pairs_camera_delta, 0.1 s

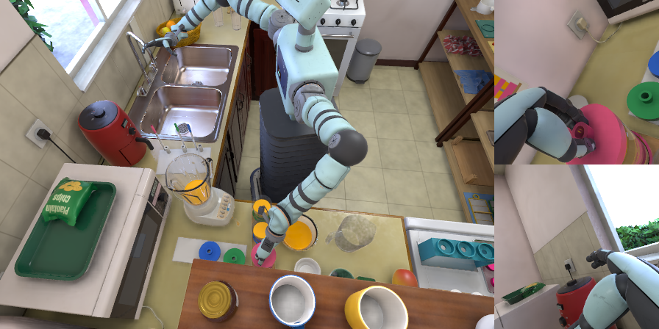R -401 -507 1211, 14 93 -35, -93 1 -36, 81, tips 13 -31 89, 18 110 90, 3 110 91. L 57 315 919, 4 52 86, 52 -75 42, 16, tips 13 -23 105, 20 -51 106, 5 -52 105. Base. Camera 2026, -5 -52 -85

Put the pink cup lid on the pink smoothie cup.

R: position x=+0 y=+0 z=+0 rotation rx=-0.1 ry=+0.0 rz=+0.0 thumb thumb_x=+0 thumb_y=+1 thumb_z=+0 index index_x=+0 index_y=+0 index_z=+0 middle middle_x=+0 middle_y=+1 middle_z=+1 | L: position x=+0 y=+0 z=+0 rotation rx=+0.0 ry=+0.2 rz=-0.2 grip=-15 thumb thumb_x=+2 thumb_y=-17 thumb_z=-5 index index_x=-2 index_y=+8 index_z=-3 middle middle_x=+0 middle_y=+6 middle_z=-2 | base forward=+0 left=+0 turn_left=+0.0
